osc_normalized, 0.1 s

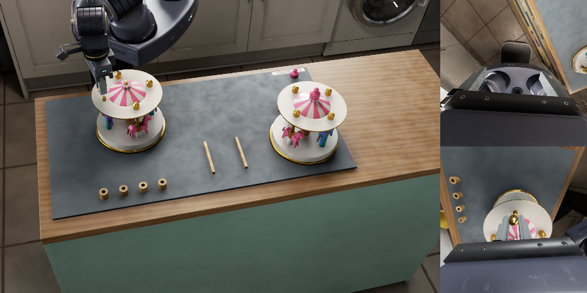R 207 -545 216, 0 0 -100, -79 62 0, 18. L 303 55 423, 0 0 -100, 0 -100 0, 110. Base. Camera 919 -1418 1276, -24 60 -76, 90 42 6

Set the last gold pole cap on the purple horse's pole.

[0.000, 0.000, 0.000, 0.000, 0.000, 0.000, 1.00, 0.000, 0.000, 0.000, 0.000, 0.000, 0.000, -1.00, 0.000, 0.000, 0.000]
